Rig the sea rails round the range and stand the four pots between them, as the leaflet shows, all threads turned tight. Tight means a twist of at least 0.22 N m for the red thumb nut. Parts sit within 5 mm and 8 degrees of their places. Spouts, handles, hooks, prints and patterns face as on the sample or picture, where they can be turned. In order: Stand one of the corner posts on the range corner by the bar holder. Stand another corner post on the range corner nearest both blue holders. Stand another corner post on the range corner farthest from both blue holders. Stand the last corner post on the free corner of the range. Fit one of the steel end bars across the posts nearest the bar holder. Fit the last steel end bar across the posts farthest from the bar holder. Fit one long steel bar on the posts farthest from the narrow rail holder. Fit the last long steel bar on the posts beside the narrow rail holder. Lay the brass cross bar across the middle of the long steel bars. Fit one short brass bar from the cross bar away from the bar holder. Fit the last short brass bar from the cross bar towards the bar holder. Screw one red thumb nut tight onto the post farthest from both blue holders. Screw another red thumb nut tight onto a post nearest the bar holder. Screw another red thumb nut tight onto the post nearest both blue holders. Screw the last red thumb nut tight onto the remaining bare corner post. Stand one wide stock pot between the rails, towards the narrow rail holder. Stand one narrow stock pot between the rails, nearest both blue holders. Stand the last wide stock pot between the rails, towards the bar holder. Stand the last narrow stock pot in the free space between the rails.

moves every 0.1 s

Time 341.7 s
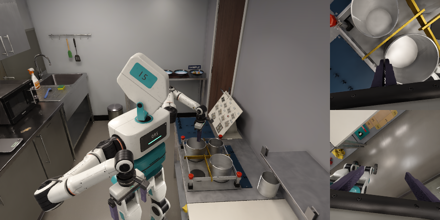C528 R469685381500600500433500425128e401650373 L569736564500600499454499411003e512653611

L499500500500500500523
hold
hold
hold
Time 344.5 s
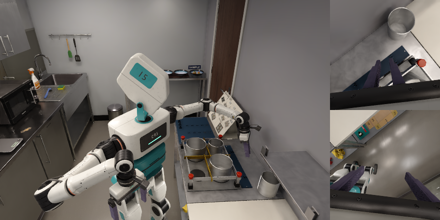C528 R469685381500600500434500425128e401650373 L642720502526595485454499411026e579663572

L542500465498500495500
L543499465497500495500
L542499466497500494500
L538504469498500494500
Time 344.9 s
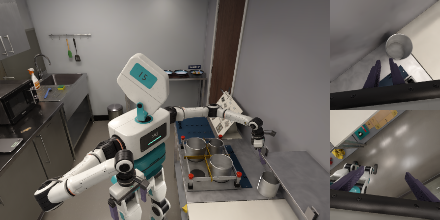C528 R469685381500600500434500425128e401650373 L658720488531594482454498411026e587665552

L532509475498500495500
L521513486498500496500
L510514495499500496500
L504509500
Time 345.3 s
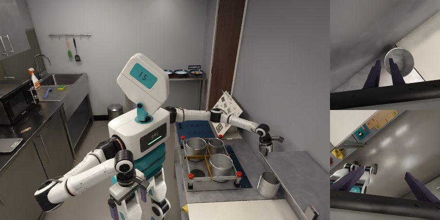C528 R469685381500600500434500425128e401650373 L669726478536591480454499411026e589667542

hold
hold
hold
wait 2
L500500501
